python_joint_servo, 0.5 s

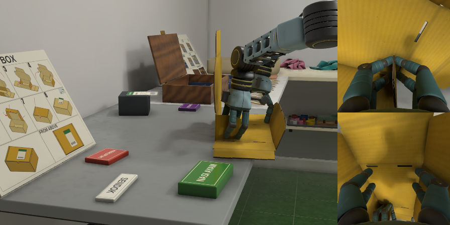R joints 89 35 -106 90 -92 57 53, 542 -102 837, 18 22 -96, -98 -2 -19, 87, tips 18 -52 132, 19 52 132, -19 51 132, -19 -50 131. L joints 88 17 -109 69 -95 69 172, 575 93 818, 15 6 -99, -45 89 -1, 0, tips 18 7 127, 19 -6 127, -19 -3 126, -19 10 127. Torso joints 659. Base. Camera 372 1392 1139, 28 -94 -19, -96 -29 -1
right.servo_j([1.550, 0.616, -1.844, 1.563, -1.606, 0.995, 0.920])
right.gripper.move(0.087)
right.move_thumb(0.018, -0.052, 0.132)
right.move_index(0.019, 0.052, 0.132)
right.move_middle(-0.019, 0.051, 0.132)
right.move_ring(-0.019, -0.050, 0.131)
left.servo_j([1.538, 0.291, -1.896, 1.208, -1.651, 1.206, 3.001])
left.gripper.move(0.000)
left.move_thumb(0.018, 0.007, 0.127)
left.move_index(0.019, -0.006, 0.127)
left.move_middle(-0.019, -0.003, 0.126)
left.move_ring(-0.019, 0.010, 0.127)
torso.move(0.659)
base.move(0.000, 0.000, 0.000)

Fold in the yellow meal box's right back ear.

right.servo_j([1.324, 0.784, -1.534, 1.547, -1.599, 1.160, 0.696])
right.gripper.move(0.088)
right.move_thumb(0.018, -0.052, 0.131)
right.move_index(0.019, 0.052, 0.131)
right.move_middle(-0.019, 0.052, 0.131)
right.move_ring(-0.019, -0.052, 0.130)
left.servo_j([1.521, 0.285, -1.899, 1.189, -1.648, 1.196, 2.984])
left.move_thumb(0.018, -0.005, 0.121)
left.move_index(0.019, 0.015, 0.114)
left.move_middle(-0.019, 0.015, 0.114)
left.move_ring(-0.019, -0.012, 0.115)
